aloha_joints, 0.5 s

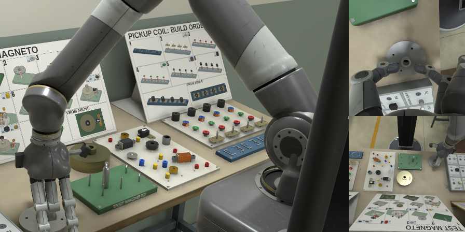R joints -11 43 20 107 -35 40 -126, 527 238 24, 0 0 -100, -95 31 0, 33, tips 0 -30 158, 30 125 157, 0 26 160, -30 125 157. Torso joints 789. Camera -412 871 778, 62 -68 -40, -70 -71 11
[-0.190, 0.745, 0.347, 1.872, -0.602, 0.691, -2.194, 0.21, 0.000, -0.030, 0.158, 0.030, 0.125, 0.157, 0.000, 0.026, 0.160, -0.030, 0.125, 0.157, 0.789]

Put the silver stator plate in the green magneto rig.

[-0.204, 0.793, 0.327, 1.866, -0.615, 0.644, -2.163, 0.22, 0.000, -0.030, 0.157, 0.030, 0.125, 0.157, 0.000, 0.027, 0.160, -0.030, 0.125, 0.157, 0.789]
